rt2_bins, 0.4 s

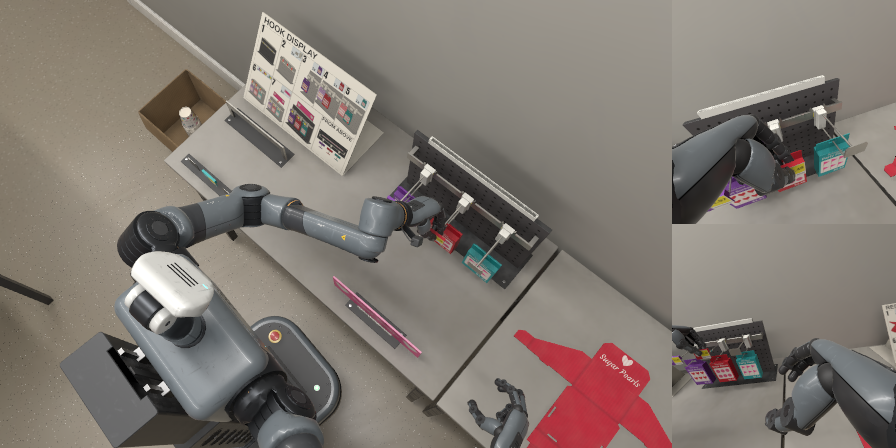R 420 -452 301, 17 72 -67, 98 -16 7, 53, tips 16 12 124, 27 82 125, 6 82 125, -13 40 66. L 597 -112 279, 6 -41 -91, -98 -18 1, 2, tips 17 -36 124, 24 -55 125, 6 -56 124, -14 -43 56. Base. Camera 176 -340 1584, 19 29 -94, 76 -65 -5

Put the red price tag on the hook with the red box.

0 128 128 128 128 128 128 113 128 128 128 128 128 128 128 128 128 128 128 128 128 128 124 128 128 128 255 128 128 128 128 128 128 128 128 128 128 128 128 128 128 128
